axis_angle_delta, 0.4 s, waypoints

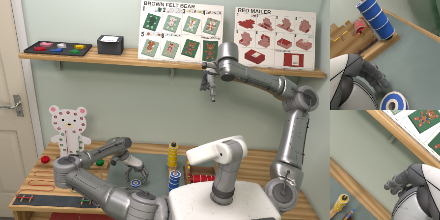R 533 -89 582, 0 0 -100, 100 0 0, 104, tips 9 -10 133, 25 112 135, 6 113 135, -11 113 131. L 614 205 43, -1 -1 -100, 17 99 -2, 63, tips 12 -11 134, 25 -90 135, 7 -91 135, -11 -44 71. Base. Camera -527 322 1058, 87 -19 -46, -18 -98 7

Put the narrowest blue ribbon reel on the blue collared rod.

right rotation: 1.00 0.08 0.03 0.1; thumb: 0.0 0.0 0.0; middle: 0.0 0.0 0.0
left position: -0.1 -0.1 -1.6; rotation: -0.19 -0.98 -0.07 0.1; gripper: 4.7; thumb: 0.2 -0.9 0.0; index: 0.0 0.8 0.0; middle: 0.0 0.8 0.0; ring: 0.0 0.0 0.0
base: 0.0 0.0 0.0
